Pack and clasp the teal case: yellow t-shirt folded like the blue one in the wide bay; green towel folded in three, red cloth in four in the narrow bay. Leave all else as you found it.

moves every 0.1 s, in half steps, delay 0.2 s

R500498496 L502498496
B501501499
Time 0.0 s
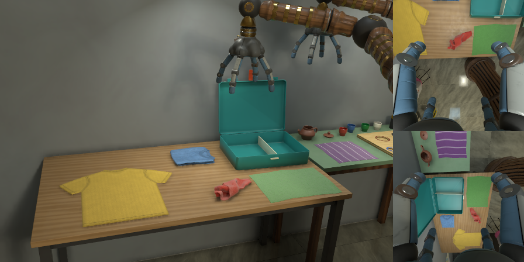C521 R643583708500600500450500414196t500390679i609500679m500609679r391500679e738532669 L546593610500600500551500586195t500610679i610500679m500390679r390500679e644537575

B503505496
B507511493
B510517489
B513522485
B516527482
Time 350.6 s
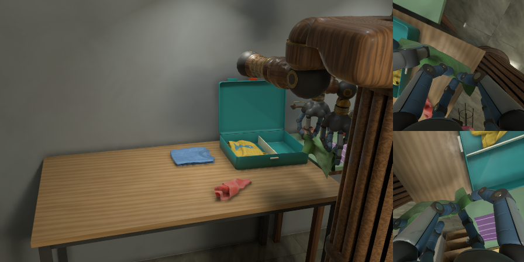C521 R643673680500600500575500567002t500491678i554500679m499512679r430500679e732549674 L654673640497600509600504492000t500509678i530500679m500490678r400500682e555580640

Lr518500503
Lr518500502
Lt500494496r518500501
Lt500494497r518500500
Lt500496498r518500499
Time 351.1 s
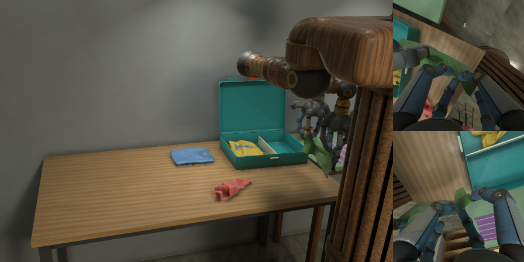C521 R643673680500600500575500567002t500491678i554500679m499512679r430500679e732549674 L654673640497600509600504492000t500510679i530500679m500490677r424500686e555580640

Lt500496498r518500498
Lr517500497
Lr517500497
Ri491500501r511500501 Lr515500497
Rr507500503 Lr513500497
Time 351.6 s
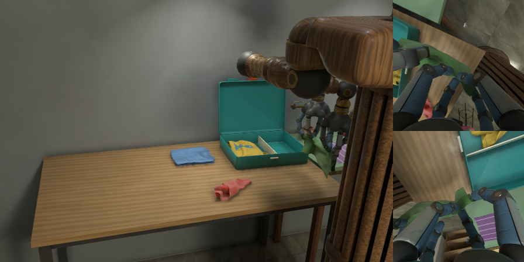C521 R643673680500600500575500567002t500491678i554500679m499512679r430500679e732549674 L654673640497600509600504492000t500509678i530500679m500489678r451500683e555580640

Ri491500501r507500503 Lr513500497
Ri489500499r509500502 Lr511500498
Ri491500499r511500500
Rr512500500
Rr512500499
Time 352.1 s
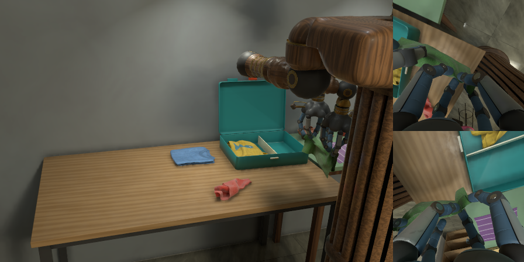C521 R643673680500600500575500567002t500491678i541500680m499512679r443500682e732549674 L654673640497600509600504492000t500509678i530500679m500489678r471500680e555580640

Rr512500499
Rr512500498
Rr512500498
Rr511500498
Rr507500499
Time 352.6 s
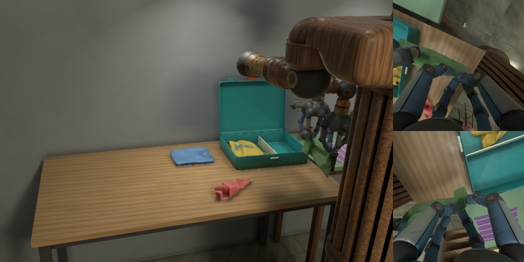C521 R643673680500600500575500567002t500491677i539500679m499512679r459500680e732549674 L654673640497600509600504492000t500509678i530500679m500489678r473500679e555580640

hold
hold
R498496502 L498494502
R496494508 L496492508500502498500
R494492512 L496490514
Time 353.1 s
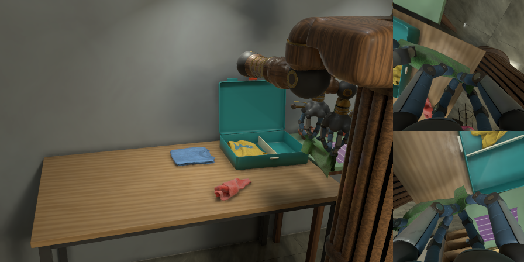C521 R643673680500600500575500567002t500491677i539500679m499512679r466500679e732549674 L654673640497600509600504491000t500509678i530500679m500490678r473500679e555580640

R494490514 L494488516498500500500
R493488520 L494486518
R493486524 L493484522
R493486526 L491482526498502500500
R491484530502498500500 L489482530
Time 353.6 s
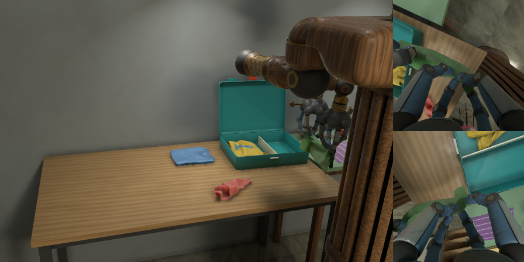C521 R641670685500600500575500567002t500491677i539500679m499512679r467500679e732548674 L653670645498600508600503491000t500509678i530500679m500489678r473500679e553577640

R489484532 L489480534
R489484536 L489480536498502498500
R489486538 L489482538
R489488538 L489482540
R489488538 L489484540498502500500
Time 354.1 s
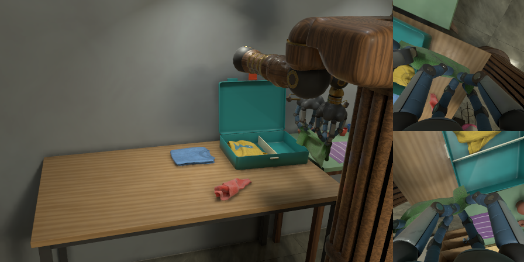C521 R639666696500600500574500567002t500491677i539500679m499512679r467500679e729548674 L650665656499600506599502489000t500509678i530500679m500490678r473500679e549574639

R491490538500498500500 L489486538
R489492538 L489488538
R489494540 L489492540500500500500
R489496540502500500500 L487494540
R489498540504500500500 L487494540498502498500
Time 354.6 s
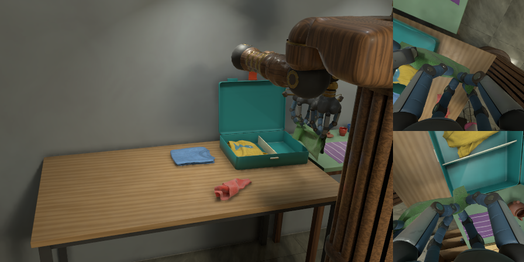C521 R636664706500600500573501568002t500491677i538500679m499512679r467500679e726550676 L647661667499600504599502488000t500509678i530500679m500490678r473500679e549572639

R489498540504498500500 L487494540
R489498540504498500500 L489496540
R489498540 L489496542500500500500
R489498542504498500500 L487496542
R489498544 L487496542
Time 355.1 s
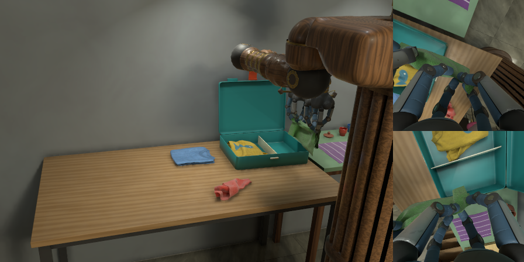C521 R633664718500600501573499569002t500491677i539500679m499512679r467500679e721553677 L644661679500600502599501487000t500509678i530500679m500489678r473500679e549572639

R489498542504498500500 L487498542500502500500
R489500540 L487498542
R489500540 L489496540500500500500
R489500540504498502500 L489496540500500498500
R491500540 L489498540
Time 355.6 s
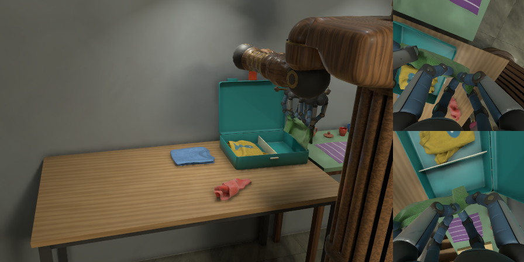C521 R630665730499600503572498570002t500491677i539500679m499512679r467500679e715557679 L640660691499600501599501486000t500509678i530500679m500490678r473500679e551572640

R491500538504500500500 L489498538500500500500
R489502536506500500500 L489500538
R491510540 L489508540500500500500
R491518540504498500500 L491516540
R493526534506500502500 L493524536
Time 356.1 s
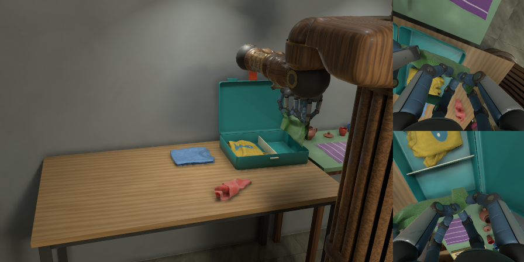C521 R628666742498600506571497570002t500491677i539500679m499512679r467500679e709562680 L638661703500600500599500486000t500509678i530500679m500489678r473500679e555574641

R495530528506500502500 L497528530
R500532514504500498500 L502530516502500498500
R502532502504500496500 L504530504
R502532498 L504528498504500496500
R504532498502498498500 L504526496
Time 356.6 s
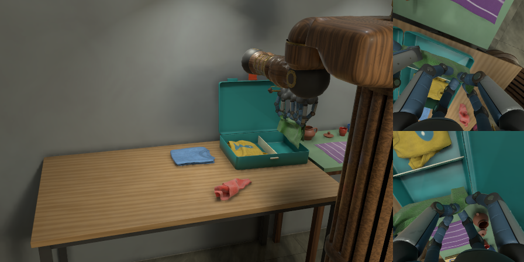C521 R627674750499600508571495570002t500491677i539500679m499512679r467500679e703569680 L637668711501600500599499486000t500509678i530500679m500490678r473500679e560579642

R504532498502498496500 L504528496502500496500
R504528498 L504526498
R504526498502500496500 L504522500502500496500
R504522498 L504518498
R502518496 L502516496e510526498
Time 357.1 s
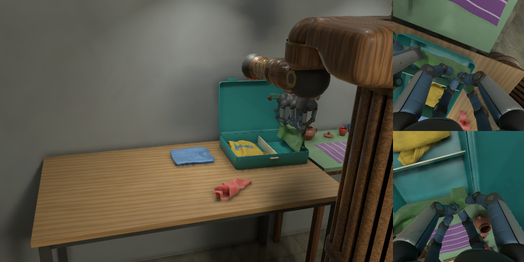C521 R628683751501600510570492571002t500491677i539500679m499512679r467500679e701574680 L638676712503600501599497486000t500509678i530500679m500490678r473500679e561583641

R500512498 L502512496e510522498
R500506498500498498500 L500506496500500498500
hold
hold
hold
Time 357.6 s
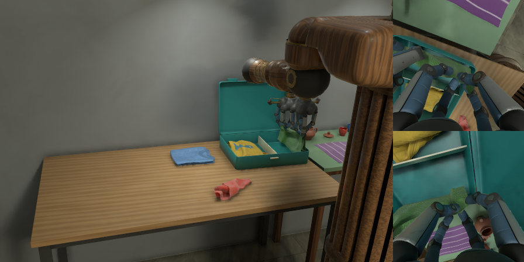C521 R629688751503599510569491571002t500491677i539500679m499512679r467500679e700576680 L639680712505600502599495486000t500509678i530500679m500490678r473500679e561587641

hold
hold
hold
hold
hold
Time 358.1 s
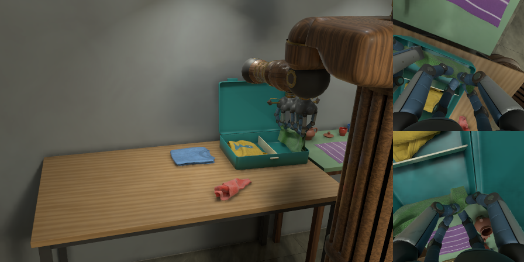C521 R629688751503599510569491571002t500491677i539500679m499512679r467500679e700576680 L639680712505600502599495486000t500509678i530500679m500490678r473500679e561587641

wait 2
R498500498 L500500498
R498506498 L500502498500502500500
R498510496502500498500 L500506496
R498512496 L500508496
R498514496502498496500 L500510496502502498500
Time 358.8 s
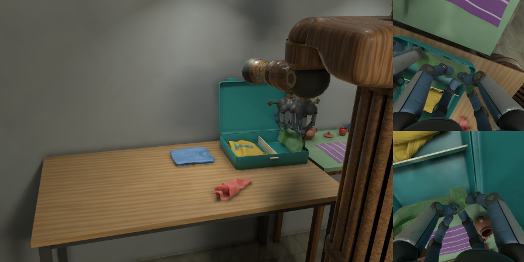C521 R629690751504599510569490571002t500491677i539500679m499512679r467500679e699577680 L640682712505600502599495485000t500509678i530500679m500490678r473500679e561587641

R498516498 L498514496502502496500
R494516496500498496500 L496516496
R494516496502496496500 L496518498500502496500
R490516496502496496500 L494520496502504496500
R486516494502496496500 L490522494502502496500
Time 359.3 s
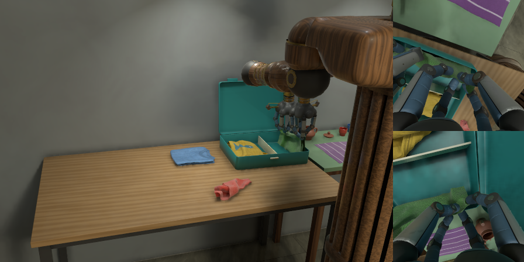C521 R628694751506599511567487573002t500491677i539500679m499512679r467500679e695580680 L639686712508600502598493484000t500509678i530500679m500490678r473500679e560590640

R482514492502496494500 L486522494502502496500
R482510494 L484520494502502496500
R482510494502496496500 L486518494502502496500
R484510494502496496500 L486518494502504496500
R484508494500498496500 L484518494
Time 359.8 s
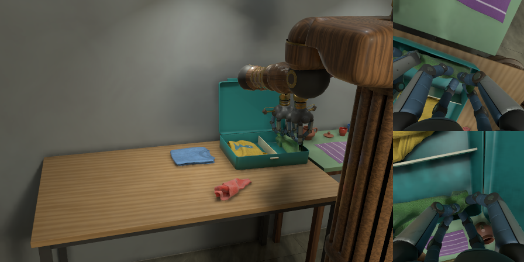C521 R624699750510599513564484575002t500491677i538500679m499512679r467500679e689583679 L636692711511599504598490481000t500509678i530500679m500490678r473500679e556594638

R488506494500498498500 L482516494500502498500
R488506494502496498500 L482514494500502496500
R490506494 L482512494502502496500
R492502496 L488506496
hold
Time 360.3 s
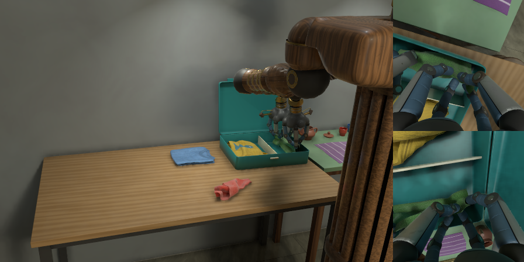C521 R621701749512598514562482576002t500491677i538500679m499512679r467500679e684585678 L632697710514599505597487479000t500509678i530500679m500490678r473500679e551597636

hold
L500498496
hold
hold
hold
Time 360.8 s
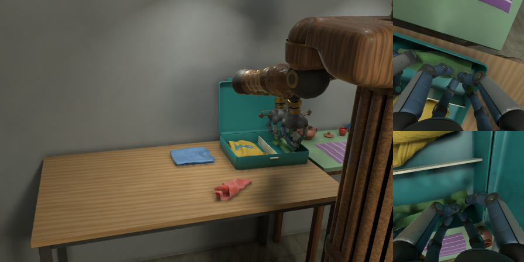C521 R621701749512598514562482576002t500491677i538500679m499512679r467500679e684585678 L632697710514599505597487478000t500509678i530500679m500490678r473500679e551597635

R500496496
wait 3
R502494496 L502494498
R504490496500500498500 L504490498
R508486498500502498500 L506482500500498498500
R510484500500502496500 L510478500
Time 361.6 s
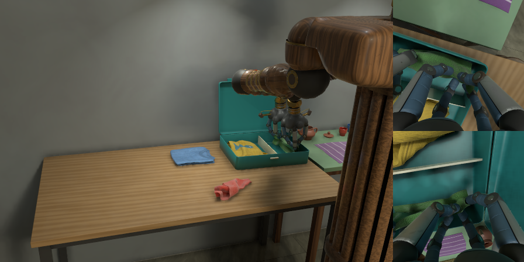C521 R621701749512598514562482576002t500491677i538500679m499512679r467500679e684584678 L632697710514599505597487478000t500509678i530500679m500490678r473500679e551597636

R512482500502502496500 L512476500500498498500
R512482500502504498500 L512478500500498496500
R514482500500504498500 L512476500500498496500
R514482500500502496500 L514476500502498496500
R514482500502502496500 L514476500502498496500
